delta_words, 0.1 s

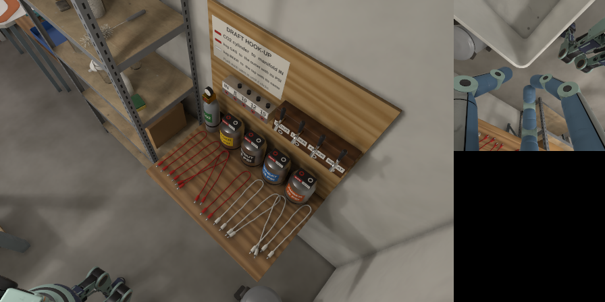R -333 1251 -63, 0 100 0, -86 0 51, 20, tips 0 -34 147, 9 5 147, -9 5 147. Base. Camera 1444, 0 87 49, 100 0 0

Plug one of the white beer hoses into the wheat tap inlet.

R right 1 tipaway 0 open 1t500500500i501500500m499500500 B555486485
